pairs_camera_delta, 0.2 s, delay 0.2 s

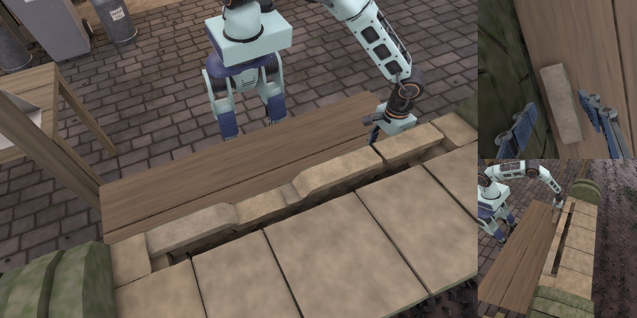R 467 -23 932, 12 61 78, -36 -71 60, 72. Base. Camera 919, -10 -57 -81

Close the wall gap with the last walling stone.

position x=+46 y=+22 z=+48 rotation rx=-0.4 ry=+0.4 rz=-0.1 | base forward=+0 left=+0 turn_left=+0.0
